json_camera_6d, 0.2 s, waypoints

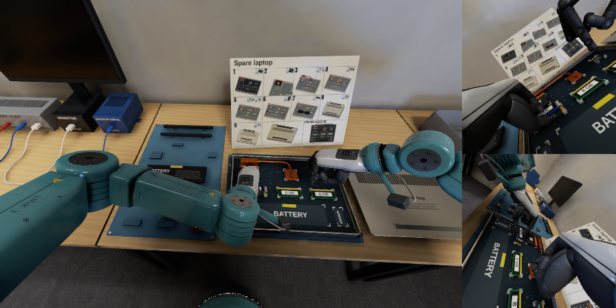R 222 67 504, -12 57 81, -83 -50 23, 0, tips 21 44 81, 17 48 124, 6 43 75. L 63 101 545, 16 43 89, -6 90 -42, 3, tips 16 -35 124, 16 -61 125, 6 -45 63. Base. Camera 529, 0 -63 -77
{"right": {"position": [0.222, 0.067, 0.504], "rotation": [-0.539, 0.651, -0.535, -0.834, -0.501, 0.231], "gripper": 0.000, "thumb": [0.021, 0.044, 0.081], "index": [0.017, 0.048, 0.124], "middle": [0.006, 0.043, 0.075]}, "left": {"position": [0.063, 0.101, 0.545], "rotation": [0.986, -0.015, -0.169, -0.059, 0.904, -0.424], "gripper": 0.003, "thumb": [0.016, -0.035, 0.124], "index": [0.016, -0.061, 0.125], "middle": [0.006, -0.045, 0.063]}, "base": [0.000, 0.000, 0.000]}

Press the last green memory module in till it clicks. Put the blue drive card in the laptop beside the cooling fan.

{"right": {"position": [0.222, 0.067, 0.505], "rotation": [-0.539, 0.651, -0.535, -0.834, -0.501, 0.231], "gripper": 0.000, "thumb": [0.021, 0.044, 0.081], "index": [0.017, 0.048, 0.125], "middle": [0.006, 0.043, 0.075]}, "left": {"position": [0.062, 0.101, 0.545], "rotation": [0.986, -0.013, -0.168, -0.059, 0.907, -0.418], "gripper": 0.000, "thumb": [0.016, -0.043, 0.122], "index": [0.017, -0.052, 0.122], "middle": [0.006, -0.045, 0.063]}, "base": [0.000, 0.000, 0.000]}
